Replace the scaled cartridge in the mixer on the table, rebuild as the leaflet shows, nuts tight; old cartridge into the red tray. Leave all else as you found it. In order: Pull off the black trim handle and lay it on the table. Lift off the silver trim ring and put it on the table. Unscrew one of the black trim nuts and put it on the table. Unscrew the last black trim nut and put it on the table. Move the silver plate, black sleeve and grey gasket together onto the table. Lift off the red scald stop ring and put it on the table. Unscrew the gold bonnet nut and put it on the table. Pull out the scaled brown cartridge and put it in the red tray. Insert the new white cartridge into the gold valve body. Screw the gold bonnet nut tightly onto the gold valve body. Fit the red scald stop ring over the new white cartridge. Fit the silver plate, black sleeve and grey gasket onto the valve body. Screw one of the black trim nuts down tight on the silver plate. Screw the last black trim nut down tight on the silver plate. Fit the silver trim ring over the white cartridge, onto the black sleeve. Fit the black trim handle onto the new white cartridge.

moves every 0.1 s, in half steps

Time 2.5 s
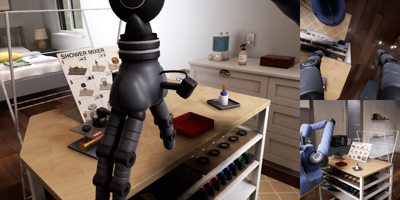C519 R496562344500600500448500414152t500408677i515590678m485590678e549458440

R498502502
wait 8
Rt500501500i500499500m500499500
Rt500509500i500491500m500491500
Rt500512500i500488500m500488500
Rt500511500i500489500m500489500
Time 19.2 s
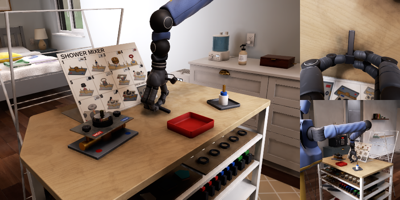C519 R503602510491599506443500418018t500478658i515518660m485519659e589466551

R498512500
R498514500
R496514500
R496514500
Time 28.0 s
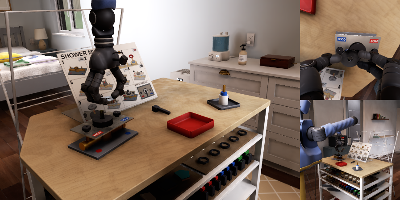C519 R463572453498600498442497418041t500467658i515531660m485531660e548454514

R553528582
R555536582
R551542578500500498500e570498568
R552548576e570500564
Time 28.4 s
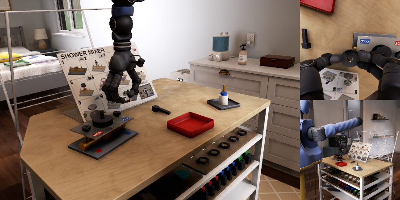C519 R477579472498600498442497418041t500467658i515531660m485531660e560456528

R546560570e564510558
R540574559e556520552
R528578547e543524539
R519576535e531526529
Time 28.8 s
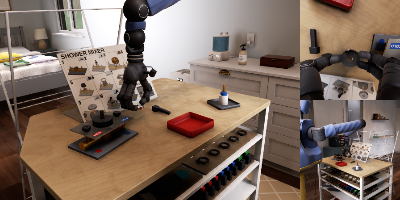C519 R486592485499600498442497418041t500467658i515531660m485531660e568463536

R509566518e525520523
R502548508
R498530500
R496514498
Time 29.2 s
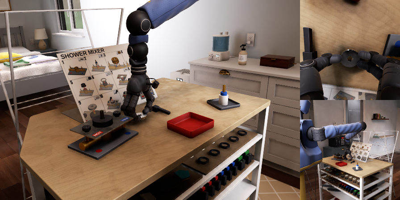C519 R487602488499600498442497418041t500467658i515531660m485531660e569470537

hold
hold
hold
R498506500
R498510500
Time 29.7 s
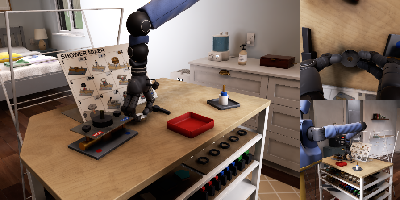C519 R488603487499600498442497418041t500467658i515531660m485531660e569470538

R496514500
R496514500
R496514500
R496514500
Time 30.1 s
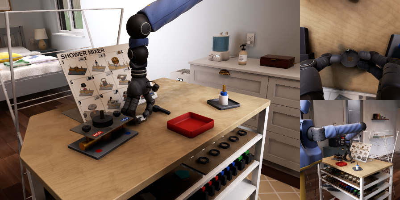C519 R487605487499600498442497418041t500467658i515531660m485531660e568472537

R498512500
R498502500
hold
hold
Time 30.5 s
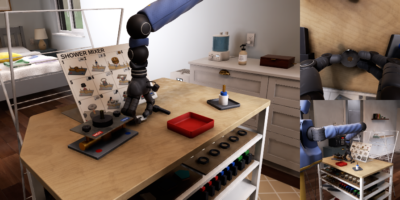C519 R488605487499600498442497418041t500467658i515531660m485531660e568472538

hold
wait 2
Rt500507498i500493497m500494498
Rt500501500i500499500m500499500
Rt500499500i500501500m500501500
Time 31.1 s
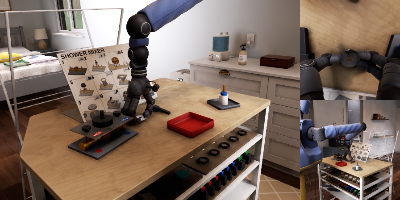C519 R488605487499600498442497418042t500467659i515531660m485531660e568472537

R496502500t500497500i500503500m500503500
R496490500i500503500
R496474500m500502500
R496452500i500502500
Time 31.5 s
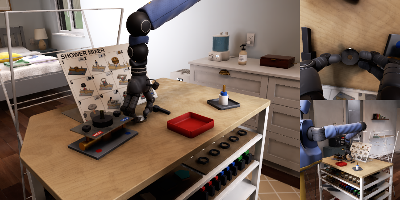C519 R487602488499600498442497418047t500464659i515533660m485534660e569470538

R498436500
R498426500e532436513
R496432500e532432511
R496448500
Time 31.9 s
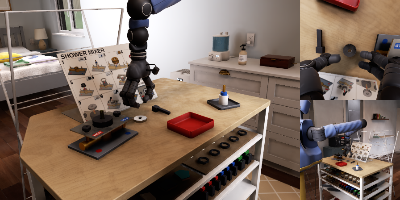C519 R488587488498600498442497418048t500464659i515535660m485534660e572460539

R496468500
R496486500
hold
hold
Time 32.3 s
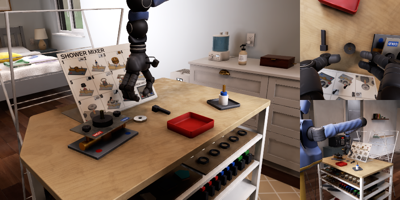C519 R488582488499600498442497418048t500464659i515535660m485534660e573458538

hold
Rt500498503i500502502m500502503
Rt500487512i500514511m500514512
Rt500466520i500534519m500534519
Rt500457516i500543516m500543516
